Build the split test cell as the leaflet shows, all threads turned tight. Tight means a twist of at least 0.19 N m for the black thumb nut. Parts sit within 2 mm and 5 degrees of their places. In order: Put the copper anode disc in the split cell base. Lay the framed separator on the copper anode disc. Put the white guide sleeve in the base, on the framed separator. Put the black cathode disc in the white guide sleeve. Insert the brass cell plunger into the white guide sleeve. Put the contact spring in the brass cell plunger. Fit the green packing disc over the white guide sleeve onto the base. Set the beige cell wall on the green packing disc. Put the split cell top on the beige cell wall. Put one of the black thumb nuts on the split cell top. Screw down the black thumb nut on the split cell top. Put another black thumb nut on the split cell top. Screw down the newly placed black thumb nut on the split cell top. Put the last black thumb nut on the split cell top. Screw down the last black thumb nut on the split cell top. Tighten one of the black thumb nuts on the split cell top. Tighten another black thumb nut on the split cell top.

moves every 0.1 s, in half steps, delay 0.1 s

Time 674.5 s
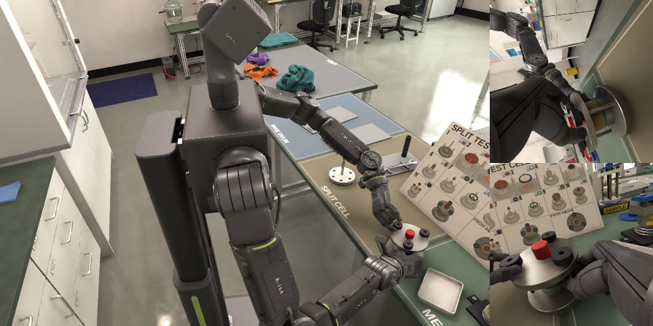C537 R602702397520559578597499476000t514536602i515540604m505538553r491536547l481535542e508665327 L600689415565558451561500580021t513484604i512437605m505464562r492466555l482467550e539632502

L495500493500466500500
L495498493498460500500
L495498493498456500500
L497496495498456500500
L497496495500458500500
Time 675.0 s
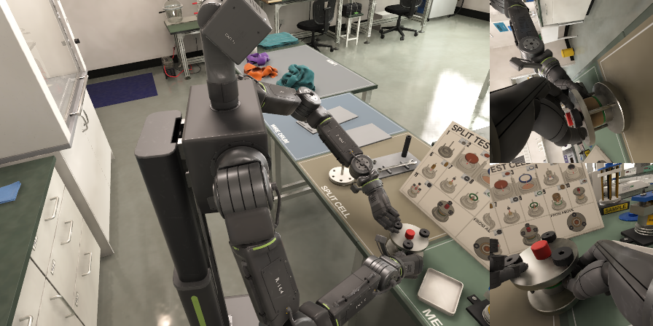C537 R602702397520559578597499476000t514536602i515540604m505538553r491536547l481535542e508665327 L600690414575558468538500592021t513484604i512437605m505464562r492466555l482467550e543626503

L496498497500464500500
L498500500502472500500
hold
L498498500502492498500t500496500i500505500
hold
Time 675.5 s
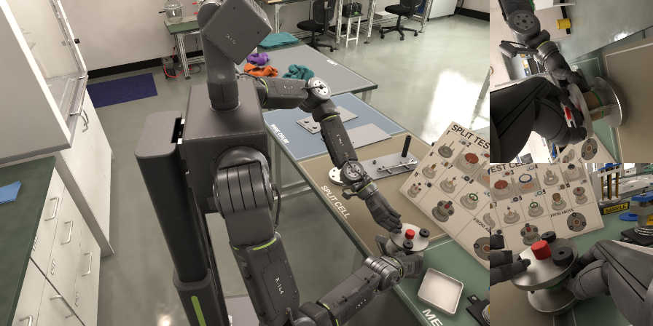C537 R602702397520559578597499476000t514536602i515540604m505538553r491536547l481535542e508665327 L600690414580558485518500598020t513484604i512438605m505464562r492466555l482467550e548619499

L498498500500498500500t500496500i500505500
Lt500497500i500505500
Lt500497500i501505500
Lt499497500i500501500
L498498502t500492498i501510497
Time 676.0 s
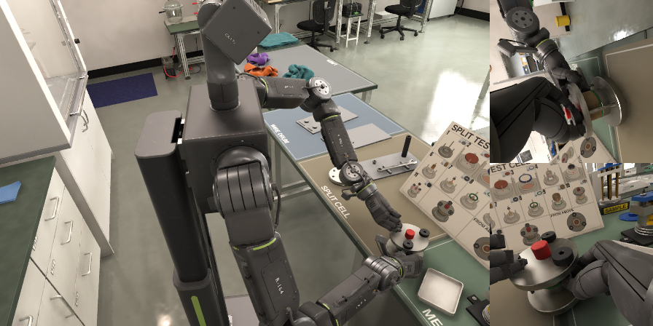C537 R602702397520559578597499476000t514536602i515540604m505538553r491536547l481535542e508665327 L600690414580558486517500599011t513478604i513444605m505464562r492466555l482467550e548618499

Lt502476491i504526489m500500498r500500498l500500498
Lt505463481i508538478m500500497
Lt506461479i508539475r500500497l501500498
L498498500500512498500i507540474m500500497l501499498
L498498500498532498500t505462479r500500498
L500498502500548500500t505462478m500500497r500500498l500500498
L501498506500558500500i508539476r500500498l500500498
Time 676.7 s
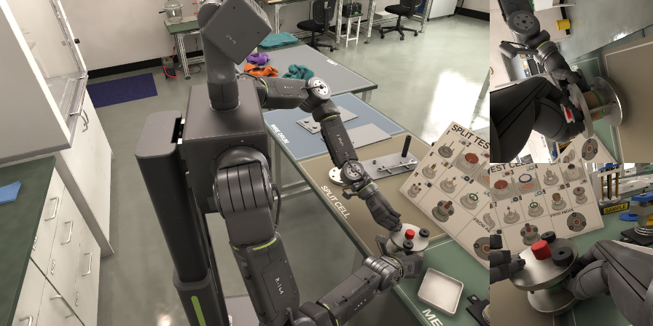C537 R602702397520559578597499476000t514536602i515540604m505538553r491536547l481535542e508665326 L600689414579557478526501597009t514476604i513446605m505464558r492466552l483466547e545623502

L501500508502560500500
L501500508500562500500t503462479i509540475m500500497r500500498l500500498
L499500504500550500500t502464480i510542473
L496500499498532500500t501467482i510544472r500499498l500499498
Li510544473m500499499
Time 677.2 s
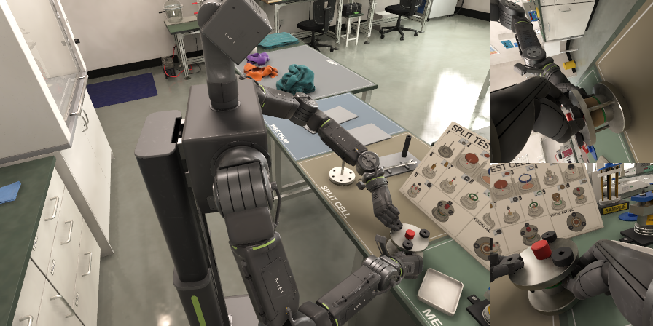C537 R601702397520559578597499476000t514536602i515540603m505538553r491536547l481535542e508665327 L601689415566558453558499581007t517472602i512442606m506464554r492467549l482466544e539634502

Lt500468483i510544471m500499499
hold
Li510543472r499499499
hold
hold
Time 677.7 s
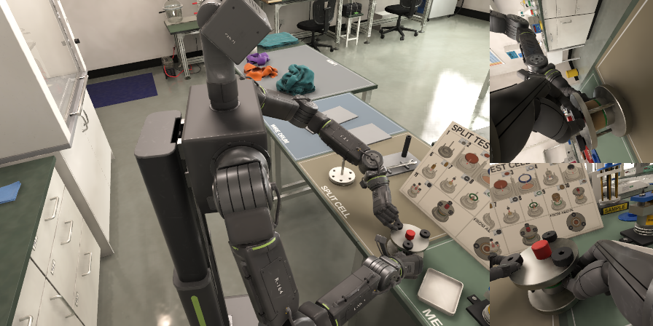C537 R601702396520559578597499476000t514536602i515540604m505538553r491536547l481535542e508665327 L601689415564557448563500577008t516473603i512444605m506463553r492465547l482465543e538635501

L498498500500500500500
Lt500466482r500499500
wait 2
L498498500500500500500
hold
Rt499520489i503487493
Rt499519488i503488493
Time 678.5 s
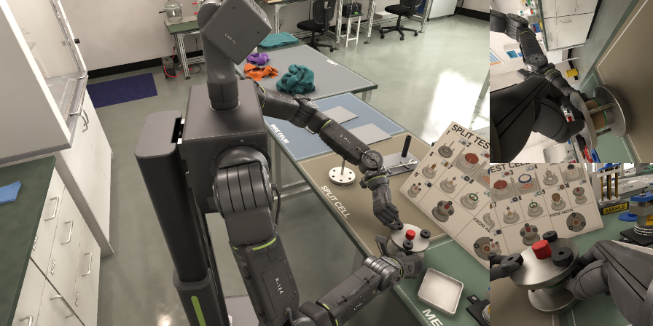C537 R602702397520559578597499476000t514536602i515540603m505538553r491536547l481535542e508665327 L601689415564558449563499578008t515473603i512444605m506463553r492464547l482465543e538634502

Rt499520489i503487494 Lt500470485i508540476
Rt499519489i503488495 Lt499485495i504520493
Rt499520490i503487494 Lt500501500i500499500
Ri503488494
Ri503486493 Lt500500499i499498500
Lt500501500i500498500
Lt500502500i500496500
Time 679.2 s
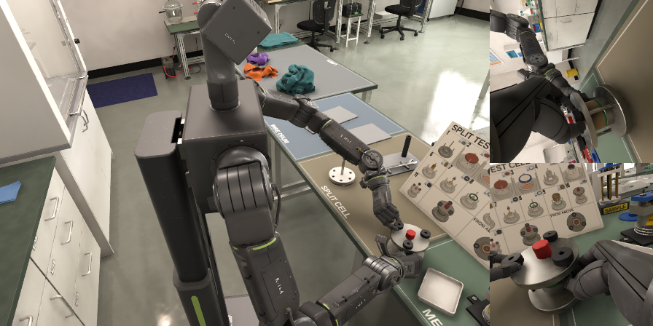C537 R602702397520559578597499476000t513536602i515540604m505538553r491536547l481535542e508665327 L601689415564558449563499578012t515477603i513441605m506463553r492464547l482465543e538635501

Lt499507501i500495500m500501504r500500501l500501501
Lt497508501i500498500m500500505r500502505l500502505
Lt498505501m500500505r500501504l500501504
Lm500500505
Lm500500504r500500502l500500501
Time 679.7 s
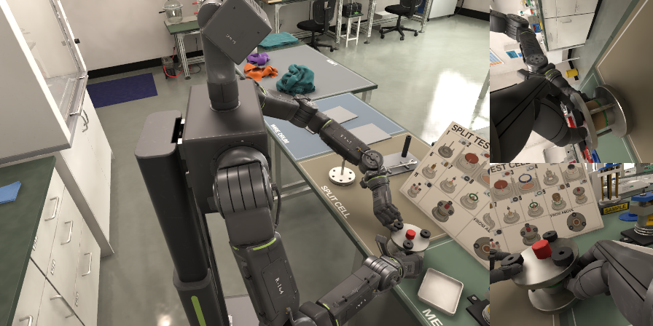C537 R602702397520559578597499476000t513536602i515540604m505538553r491536547l481535542e508665327 L601689415564558449563499578021t513484604i513438605m506463559r492465551l482467547e538635501

Lm500500503l500500501
Lr500500502l500500501
Lr500500502l501500501
Ll501500501
Ll500500501
Lr500500501l500500501
hold
Lr500501501
L496500497500496500500
L497500493498488500500
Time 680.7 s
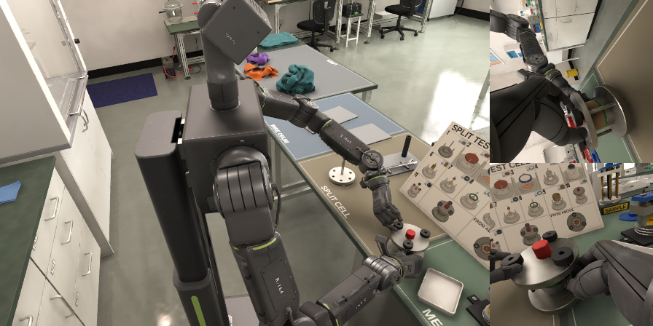C537 R602702397520559578597499476000t513536602i515540604m505538553r491536547l481535542e508665327 L601689415564558449563499578021t513484604i513438605m506463562r492466556l482467550e538635501

L495500493498476500500
L495500493500464500500
L495498495500456500500
L495496491500454500500
L493496491498454500500
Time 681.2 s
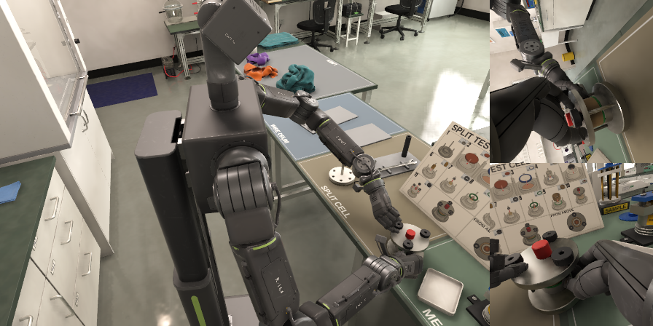C537 R602702397520559578597499476000t513536602i515540604m505538553r491536547l481535542e509665327 L601690414574558466542500591021t513484604i513438605m506463562r492467556l482467550e541629503

L495496493498454500500
L498498500500456500500
L500500502502460500500
L499500504502470500500
L498500502502482498500t499496500i500504500
